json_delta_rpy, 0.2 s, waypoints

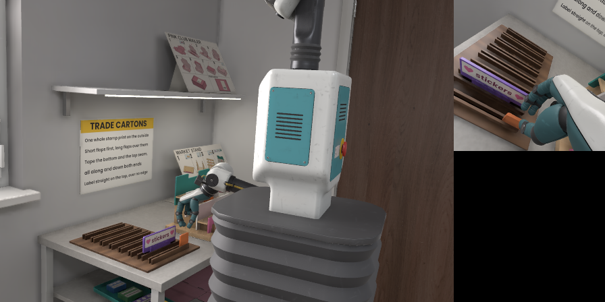R 446 -326 99, 2 17 -99, 99 -14 0, 13, tips 15 33 124, 23 61 125, 6 61 125, -10 40 66, -21 39 60. Base. Camera -242 906 575, 40 -90 -15, -91 -41 6

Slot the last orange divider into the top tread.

{"arm": {"position": {"x": -0.1, "y": 0.0, "z": -1.2}, "rotation": {"roll": 0.1, "pitch": 0.0, "yaw": -0.1}, "grip": 0.13, "thumb": {"thumb_x": 0.1, "thumb_y": -0.2, "thumb_z": 0.0}, "index": {"index_x": -0.1, "index_y": 0.1, "index_z": -0.1}, "middle": {"middle_x": 0.0, "middle_y": 0.1, "middle_z": 0.0}, "ring": {"ring_x": -0.1, "ring_y": -0.2, "ring_z": -0.5}, "little": {"little_x": 0.1, "little_y": 0.0, "little_z": -0.4}}, "base": {"forward": 0.0, "left": 0.1, "turn_left": 0.0}}
